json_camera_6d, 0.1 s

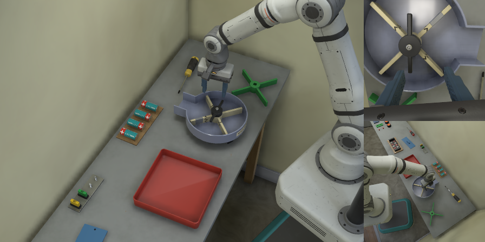R 112 -105 1591, 1 66 75, -94 -25 22, 58. Base. Camera 1268, 0 -66 -75
{"arm": {"position": [0.112, -0.105, 1.591], "rotation": [-0.332, 0.711, -0.620, -0.943, -0.246, 0.223], "gripper": 0.058}, "base": [0.000, 0.000, 0.000]}

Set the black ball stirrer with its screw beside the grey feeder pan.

{"arm": {"position": [0.121, -0.056, 1.585], "rotation": [-0.331, 0.707, -0.624, -0.943, -0.242, 0.226], "gripper": 0.058}, "base": [0.000, 0.000, 0.000]}
